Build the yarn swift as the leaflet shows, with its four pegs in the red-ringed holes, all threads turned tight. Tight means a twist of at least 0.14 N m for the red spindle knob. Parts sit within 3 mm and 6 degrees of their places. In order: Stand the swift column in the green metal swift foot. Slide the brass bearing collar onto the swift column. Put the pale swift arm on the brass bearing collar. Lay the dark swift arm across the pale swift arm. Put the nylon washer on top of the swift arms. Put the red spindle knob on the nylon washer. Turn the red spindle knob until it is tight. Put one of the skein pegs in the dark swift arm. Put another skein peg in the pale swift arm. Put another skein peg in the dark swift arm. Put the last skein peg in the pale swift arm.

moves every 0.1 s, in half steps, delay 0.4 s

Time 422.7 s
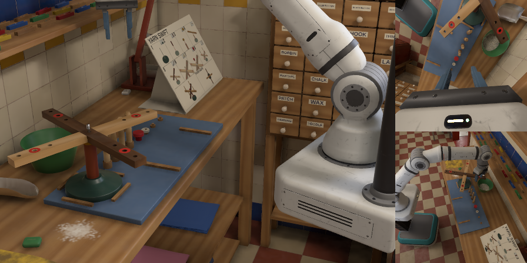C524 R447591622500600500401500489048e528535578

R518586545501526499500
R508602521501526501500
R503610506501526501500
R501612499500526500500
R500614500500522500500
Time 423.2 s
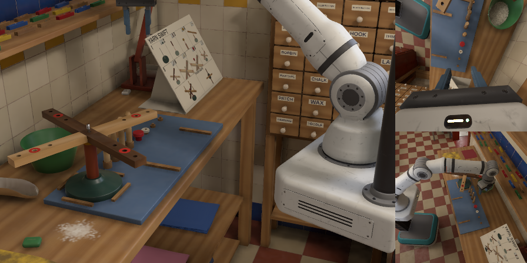C524 R457600645501600499401501513048e530541590

R500612500501516501500
R500612500
R499612499500504500500
R500610500
R501606499
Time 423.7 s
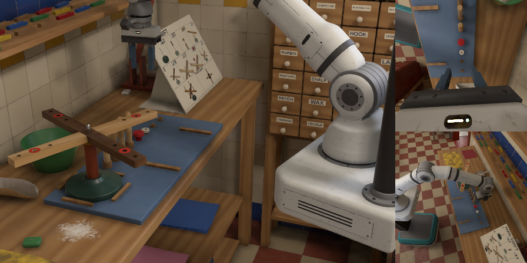C524 R457630647500600499406501535048e527546592

R501588499
R501566499
R500538500
R500514500
hold
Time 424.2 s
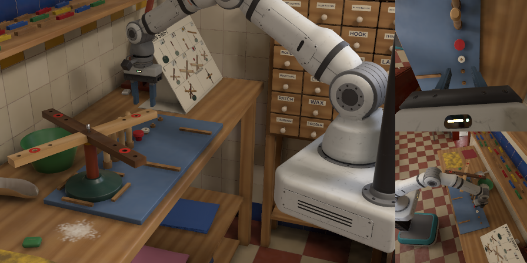C524 R457658647500600499407501537048e521558597

hold
hold
R500512500
R500526500
R497538500
R497540500
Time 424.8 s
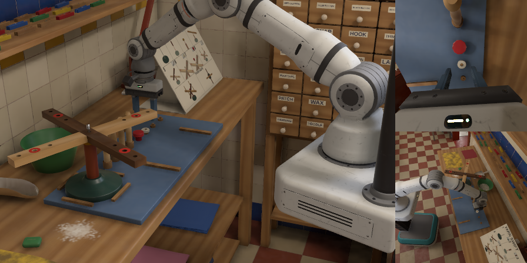C524 R457665647500600499407500537048e520560597

R500536500
R500524500
R500512500
hold
hold
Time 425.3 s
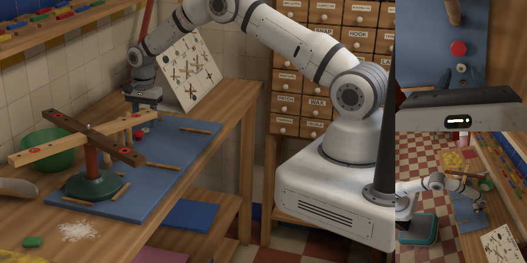C524 R457674647500600499407501537048e518566599

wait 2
R500500500500500500460
R500500500500500500460
R501500499500500500460
R501498499500500500460
R500498500500500500463
hold
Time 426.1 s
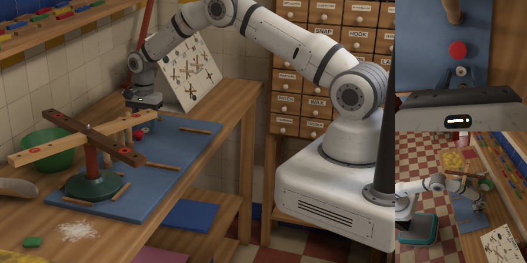C524 R457676647500600499407500537048e518567599

hold
hold
R500496500
R500482500
R501464499
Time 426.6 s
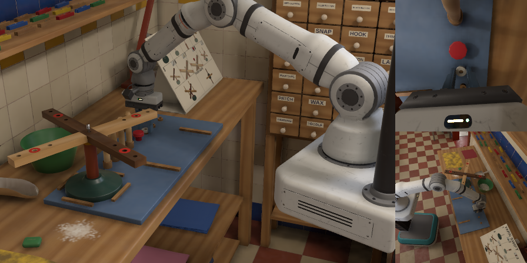C524 R457676647500600499407500537025e518567599

R500438494
R497418489
R494408478
R490410466
R487418455
R484428444
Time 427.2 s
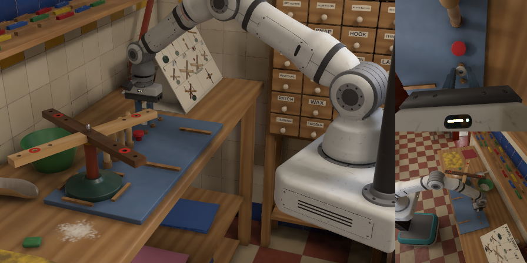C524 R456664646500600500407500537025e520560597

R480440431
R476450423
R473460412
R470466406
R470472400
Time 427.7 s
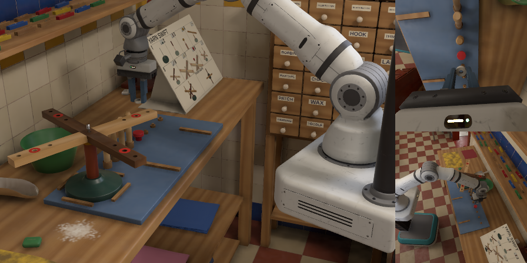C524 R452643633500600500407500537025e523546587

R470474400
R470474400
R470472400
R470474400
R470474400
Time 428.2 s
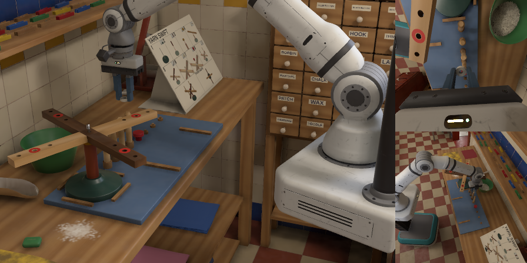C524 R445635608500600500407500537025e522539573

R470474400
R470474403
R473478415
R479486428
R486504454
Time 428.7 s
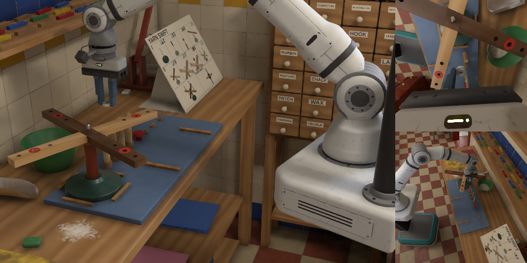C524 R437628582500600500407500537025e520536560

R492518476
R498516493
hold
hold
hold
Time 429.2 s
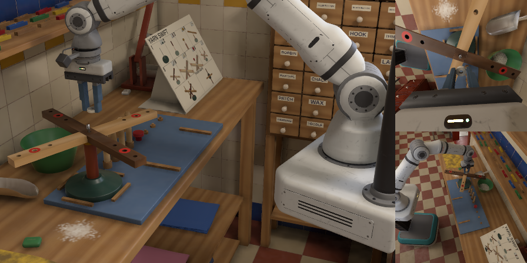C524 R432627566500600500407501537025e518537553

R495502490
R491506478
R491512475
R492516479
R495520487
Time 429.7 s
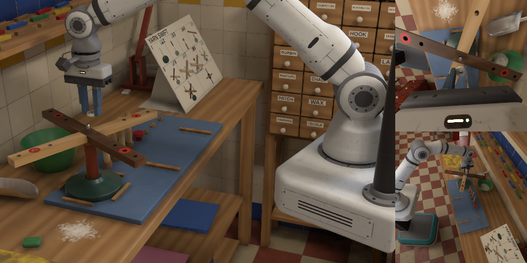C524 R432627565500600499407501537025e518537553

R497522494
R499522499
R500522500
R503520500
R500518500
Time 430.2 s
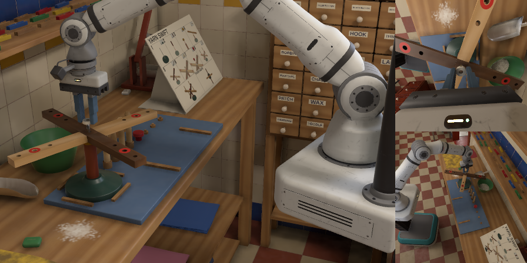C524 R430632561500600500407501537025e515540551

R500510500
R500504500
hold
hold
R500500500500500500529
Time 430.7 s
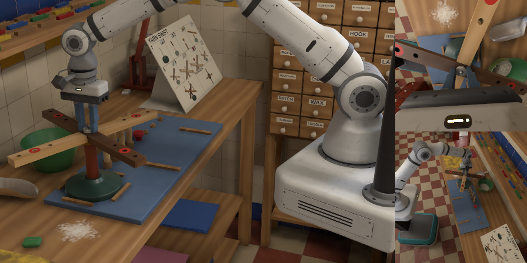C524 R430637561500600500407501537025e514542551

hold
hold
hold
hold
hold
R500490500
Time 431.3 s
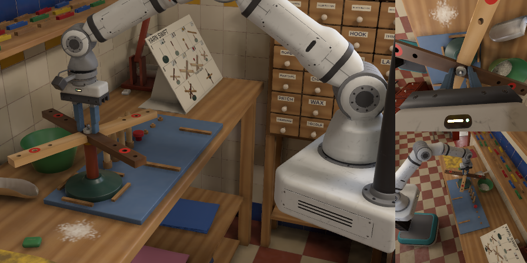C524 R430637561500600500407500537041e514542551

R500474500
R504458507500502500500
R506446520500504500500
R513456542500504500500
R520484566500506500500
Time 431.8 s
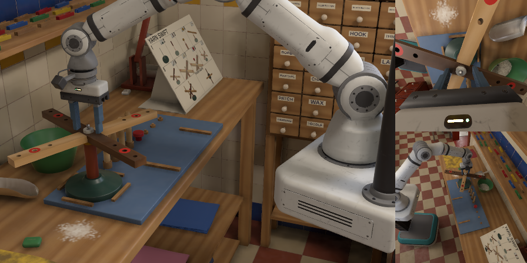C524 R430635561500600500407501537054e515541551

R528508587500508500500
R531520598500508500500
R531524601500508500500
R531526601501508499500
R531524601501508499500
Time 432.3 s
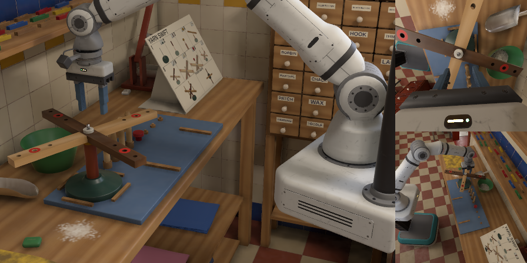C524 R434628574500600499409500542054e519537557

R533524602500508500500
R533522602501510501500
R533524602501508501500
R530528597500508500500
R527532591501508499500
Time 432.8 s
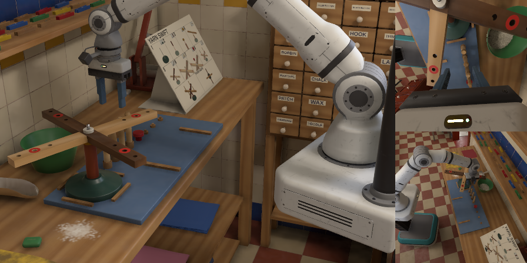C524 R441633598501600499412501548054e521538567

R525542581501508499500
R522552567501508501500
R517566552500506500500
R511578535500506500500
R506576520500506500500
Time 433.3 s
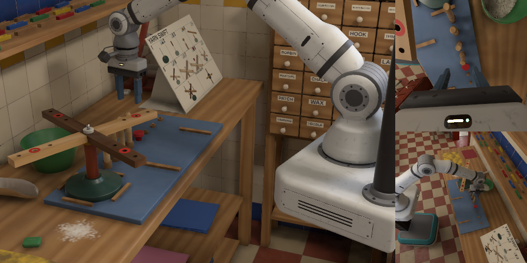C524 R450642626501600500416501555054e522545583

R503556508501504501500
R501532501
R501514499
hold
hold
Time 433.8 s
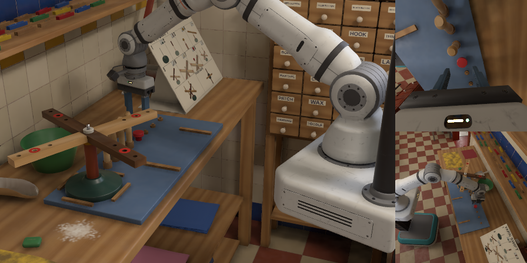C524 R453660634500600499420501559054e519554590

hold
hold
R499514501500504500500
R497532500500506500500
R497548500500508500500
R497552500500506500500
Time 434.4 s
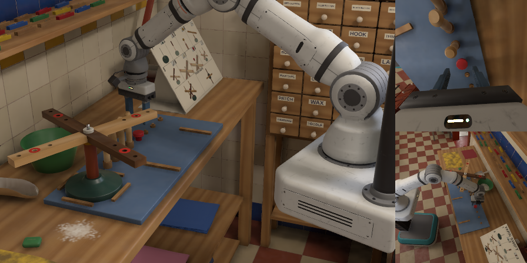C524 R453662634500600500420500559054e519555590

R499544501500504500500
R500530500
R500514500
hold
hold
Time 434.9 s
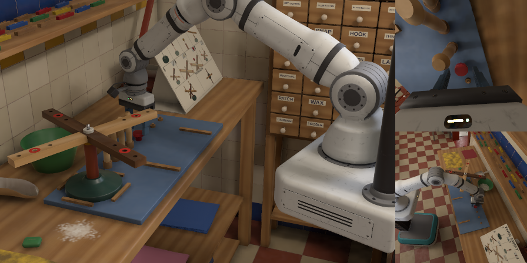C524 R452673634500600500423500564054e516562592

hold
R501500499500500500460
R501500499500500500460
R500500500500500500460
R500498500500500500460
R500500500500500500460
hold
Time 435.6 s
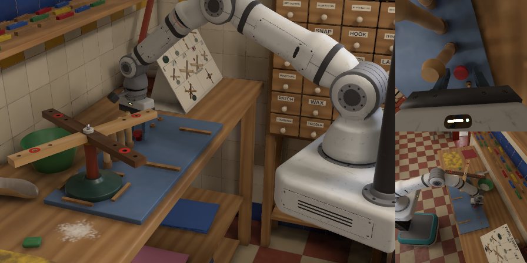C524 R452675634500600500423500564054e515563592

hold
hold
R500490500
R500472500
R500444500
R501416499500498500500
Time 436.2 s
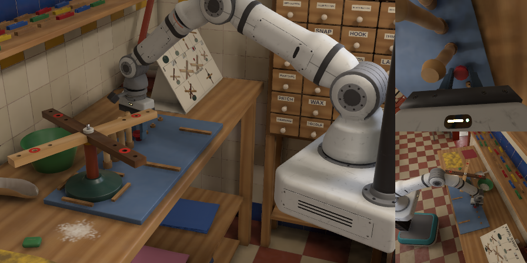C524 R452675634500600500423500564034e515563592

R501406499500488500500
R500416497500476500500
R497434492500468500500
R494446486501464499500
R492454479500466497500
